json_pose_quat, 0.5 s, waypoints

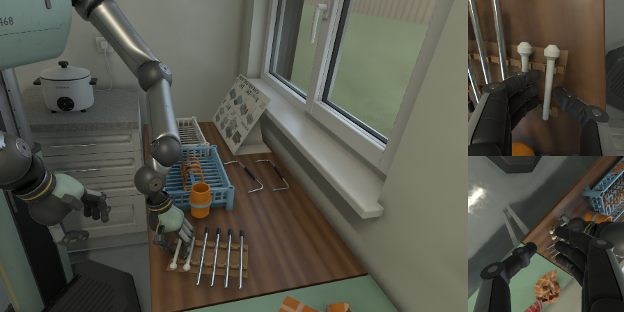R 421 -214 237, 10 46 -88, 1 88 47, 25, tips 0 -23 145, 23 21 146, 0 20 146, -23 21 146. L 524 -27 28, 27 7 -96, -93 -26 -28, 19, tips 0 19 145, 23 -17 147, 0 -18 147, -23 -17 146. Base. Camera 825 -588 689, -24 84 -49, 95 31 8
{"right": {"position": [0.421, -0.214, 0.237], "rotation": [0.050, 0.016, 0.970, 0.239], "gripper": 0.025, "thumb": [0.000, -0.023, 0.145], "index": [0.023, 0.021, 0.146], "middle": [0.000, 0.020, 0.146], "ring": [-0.023, 0.021, 0.146]}, "left": {"position": [0.524, -0.027, 0.028], "rotation": [0.110, -0.788, 0.600, -0.087], "gripper": 0.019, "thumb": [0.000, 0.019, 0.145], "index": [0.023, -0.017, 0.147], "middle": [0.000, -0.018, 0.147], "ring": [-0.023, -0.017, 0.146]}, "base": [0.000, 0.000, 0.000]}

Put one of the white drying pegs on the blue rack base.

{"right": {"gripper": 0.026, "thumb": [0.000, -0.024, 0.145], "middle": [0.000, 0.021, 0.146], "ring": [-0.023, 0.021, 0.147]}, "left": {"rotation": [0.110, -0.788, 0.600, -0.088], "gripper": 0.008, "thumb": [0.000, 0.014, 0.145], "index": [0.023, -0.012, 0.147], "middle": [0.000, -0.011, 0.147], "ring": [-0.023, -0.013, 0.146]}}
